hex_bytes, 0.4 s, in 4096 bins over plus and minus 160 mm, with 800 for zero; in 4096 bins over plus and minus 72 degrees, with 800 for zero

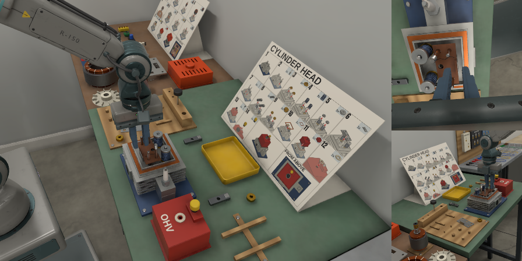R -114 525 549, 0 100 0, -91 0 -41, 17. Base. Camera 1454, 3 66 75, 100 -5 0

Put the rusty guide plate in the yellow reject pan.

7F9803912800800800D8C800800800
